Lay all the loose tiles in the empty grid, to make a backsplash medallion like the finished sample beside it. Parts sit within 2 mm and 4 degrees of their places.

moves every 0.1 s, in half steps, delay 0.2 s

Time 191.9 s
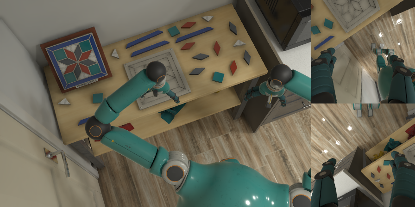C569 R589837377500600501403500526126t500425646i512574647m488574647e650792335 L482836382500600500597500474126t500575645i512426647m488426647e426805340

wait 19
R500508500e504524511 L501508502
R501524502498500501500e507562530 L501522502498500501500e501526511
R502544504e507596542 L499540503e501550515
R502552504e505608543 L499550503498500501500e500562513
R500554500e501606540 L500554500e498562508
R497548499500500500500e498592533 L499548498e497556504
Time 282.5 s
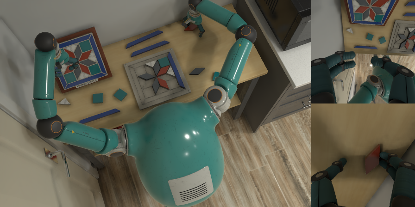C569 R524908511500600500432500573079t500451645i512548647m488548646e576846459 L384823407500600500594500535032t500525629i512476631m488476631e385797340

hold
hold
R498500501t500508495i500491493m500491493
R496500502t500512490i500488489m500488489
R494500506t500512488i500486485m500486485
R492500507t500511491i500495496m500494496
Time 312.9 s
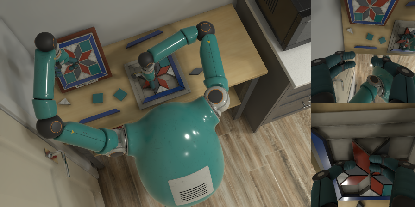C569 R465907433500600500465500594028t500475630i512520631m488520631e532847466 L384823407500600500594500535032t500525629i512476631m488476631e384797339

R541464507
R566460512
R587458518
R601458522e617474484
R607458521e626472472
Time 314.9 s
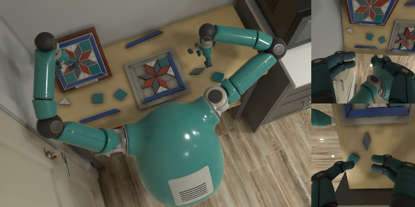C569 R533876447500600500465500594035t500473629i512525631m488525631e604834433 L384823407500600500594500535032t500525629i512476631m488476631e385797340

B478486491
R505498497 B467480486
B458474483
B451470481
B447468479
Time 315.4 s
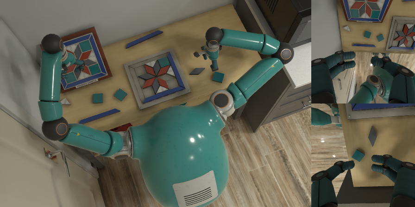C569 R545876438500600500468500595035t500473629i512525631m488525631e619834419 L396823403500600500595500532032t500525629i512476631m488476631e397797334

B446468478
B448469479
B452472481
B460476484
B469481488
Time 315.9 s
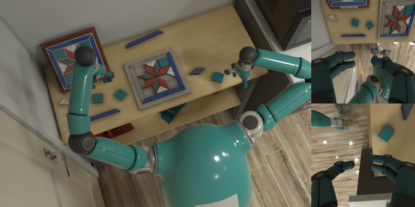C569 R578876413500600500475500597035t500473629i512525631m488525631e650834389 L426823389500600500597500525032t500525629i512476631m488476631e421797321

B480487492
hold
B504496499
B516490500
B526481500
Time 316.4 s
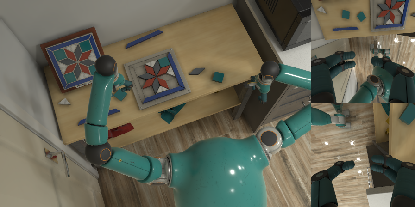C569 R591876401500600501479499598035t500473629i512525631m488525631e660834378 L439823382500600500598500521032t500525629i512476631m488476631e430797317

B534474501
B540470501
B542468500
B541469500
B536473500
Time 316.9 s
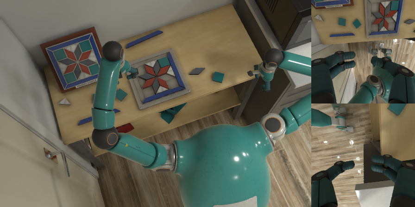C569 R599876420500600500478500598035t500473629i512525631m488525631e669834399 L447823401500600500598500522032t500525629i512476631m488476631e439797337

B528479500
B518486500
R497498495500500500500
hold
hold
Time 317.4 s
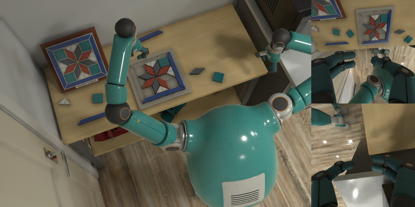C569 R607877438500600500478500598035t500473629i512525631m488525631e676834414 L455823420500600500598500522032t500525629i512476631m488476631e446797352

hold
hold
hold
hold
hold
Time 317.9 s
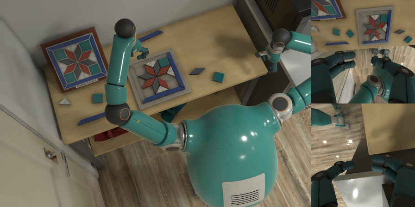C569 R607876437500600500478500598035t500473629i512525631m488525631e676834414 L455823419500600500598500522032t500525629i512476631m488476631e446797352

L500498500
hold
hold
hold
hold
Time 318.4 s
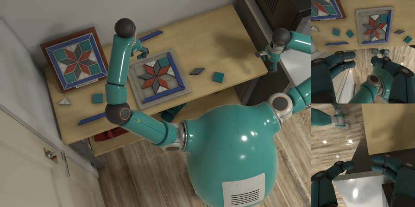C569 R607876437500600500478500598035t500473629i512525631m488525631e676834414 L455823419500600500598500522032t500525629i512476631m488476631e446797352

L492500498500498500500
L481504494501496502500
L469508489504492503500e489506481
L457514485504490503500e488508470
L447518479504488503500e482512467
L439526476504486503500e476518465
L434532475504486503500e474522462
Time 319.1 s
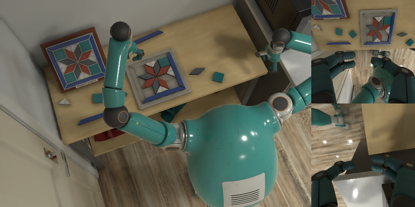C569 R607876437500600500478500598035t500473629i512525631m488525631e676834414 L447825416499600502596501528032t500525629i512476631m488476631e442799346

L433540473501486502500e473528463
L436548474501488502500e470532466
L439558476500490500500e468536467
L446562480499492498500e469538472
L455566484497494499500e470540478
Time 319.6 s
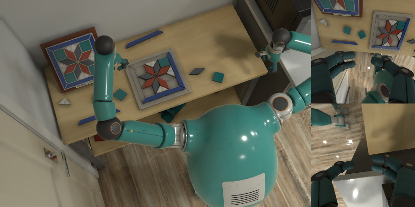C569 R607876437500600500478500598035t500473629i512525631m488525631e676834414 L430836409497600504592501539032t500525629i512476631m488476631e434808337

L464566488497498499500e473540483
L473564492497500499500e475538488
L479560495496502497500e478534494
L487554500e480530497
L492546502497502499500e482526501
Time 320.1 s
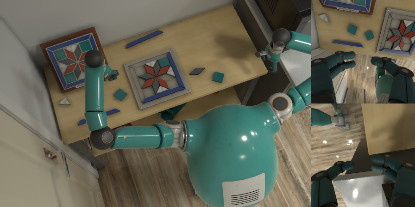C569 R607876437500600500478500598035t500473629i512525631m488525631e676834414 L420853405499600502591500542032t500525629i512476631m488476631e427818332

L496536502497504499500e488520502
L499526503e492514502
L501514502e496508500
hold
hold
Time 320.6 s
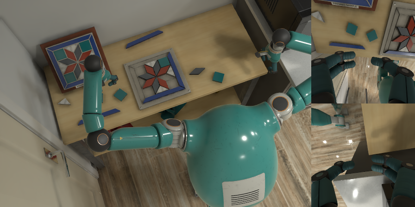C569 R607876437500600500478500598035t500473629i512525631m488525631e676834414 L418863405500600500592500539032t500525629i512476631m488476631e424823333

L493510495500490500500
L484524488500476500500
L473540480500456500500
L464556472500438500500
L454570466500422500500
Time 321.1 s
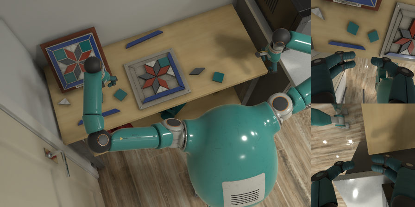C569 R607876437500600500478500598035t500473629i512525631m488525631e676834414 L416867404500600500586500550032t500525629i512476631m488476631e426820329

L447578461500412500500
L446584459499408498500
L447584458500408500500
L449584462500414500500e502498499
L454584466500422500500
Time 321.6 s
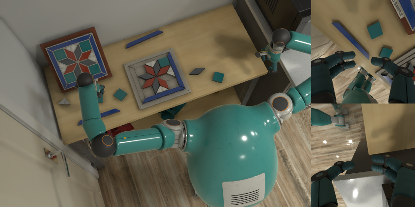C569 R607876437500600500478500598035t500473629i512525631m488525631e676834414 L403887394501600500527500596032t500525629i512476631m488476631e431815325

L462578473500438500500
L473566480499454503500
L484542488499474503500
L493522495500488500500
hold
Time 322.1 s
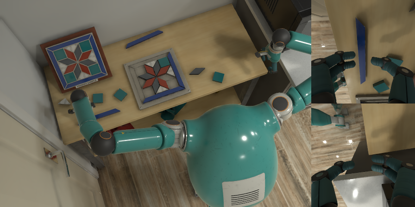C569 R607876437500600500478500598035t500473629i512525631m488525631e676834414 L394907386500600500470500595032t500525629i512476631m488476631e429817328

L500502500
hold
hold
hold
L521510505t500496500i500505500m500505500
L539520508500502500500
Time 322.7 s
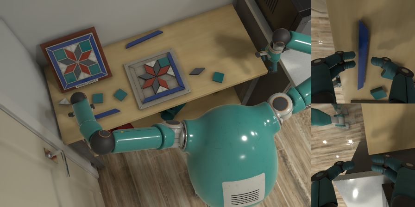C569 R607876437500600500478500598035t500473629i512525631m488525631e676834414 L393909385500600500467500594032t500525629i512476631m488476631e429817329

L540522510t500496500i500505500m500505500
L530516509t500497500i500505500m500505500
L515510503t500497500i500505500m500505500
L505504497t500497500i500505500m500505500
Lt500497500i500505500m500505500
